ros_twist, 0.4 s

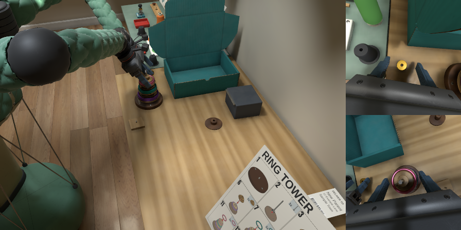R 660 263 120, 46 17 -87, 33 -94 0, 81. L 619 463 35, 57 15 -81, 26 -97 0, 70. Base. Camera 963 -679 816, -15 72 -68, 98 18 -2

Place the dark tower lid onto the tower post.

right_twist: {linear: {x: -0.022, y: -0.009, z: 0.058}, angular: {x: 0.00, y: 0.00, z: 0.00}}
right_gripper: {position: 0.081}
left_twist: {linear: {x: 0.000, y: 0.000, z: 0.000}, angular: {x: 0.00, y: 0.00, z: 0.00}}
left_gripper: {position: 0.070}
cmd_vel: {linear: {x: 0.000, y: 0.000}, angular: {z: 0.000}}
